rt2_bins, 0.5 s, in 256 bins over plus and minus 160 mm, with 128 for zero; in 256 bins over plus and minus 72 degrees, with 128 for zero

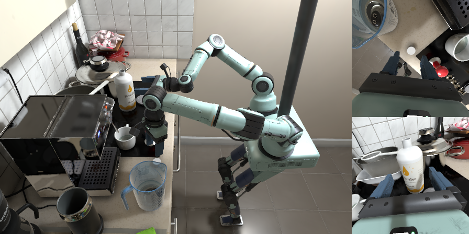R 569 -79 152, 97 -19 -18, -19 -98 0, 94. L 473 279 117, 6 5 -100, 58 -81 0, 56. Camera 382 857 788, 1 -74 -67, -100 -2 0

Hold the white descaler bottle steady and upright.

0 128 128 128 128 128 128 0 127 123 94 125 133 127 103
